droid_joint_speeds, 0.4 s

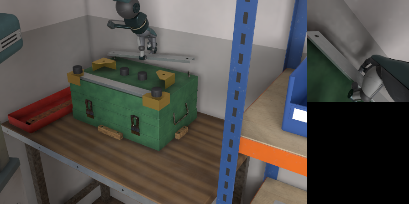R joints 33 61 90 -9 -9, 594 -335 205, -4 -9 -100, 90 -43 0, 20, tips 17 23 107, 18 69 108, 6 45 62. Torso joints 794. Base. Camera -583 -465 634, 88 9 -46, 9 -100 -1

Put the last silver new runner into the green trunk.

[0.01, 0.08, -0.05, -0.03, -0.01, 0.95, 0.000, 0.000, 0.000, 0.000, 0.000, 0.000, 0.000, 0.000, 0.000, 0.000, 0.000, 0.000, 0.000]
